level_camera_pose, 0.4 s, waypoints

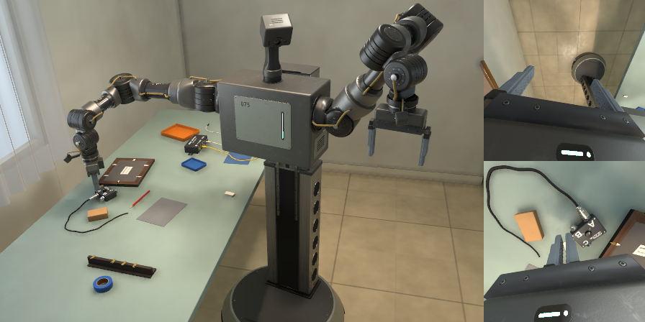R -632 955 1642, 0 100 -1, -35 1 94, 7. L 348 551 1032, 0 100 0, -87 0 50, 110. Base. Camera 1048, -2 47 88, 100 5 0
R342739661500600499465501594007 L587638508500600500413500550110 B500500500

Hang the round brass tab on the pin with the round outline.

R332740697500600500497500600005
